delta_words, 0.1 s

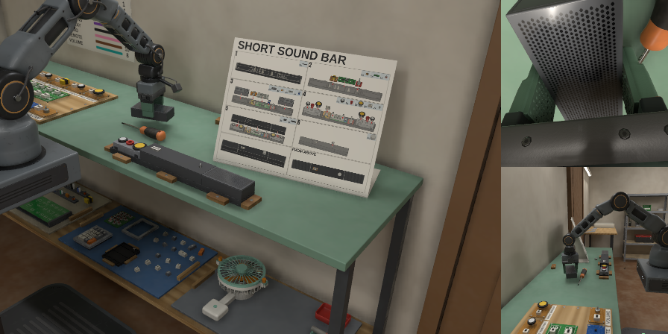R -302 637 1607, 0 100 0, -29 0 -96, 59. Base. Camera 695, 2 46 89, 100 -4 0

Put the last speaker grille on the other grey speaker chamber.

R left 8 up 20 near 46 cw 3 close 10 B500500500
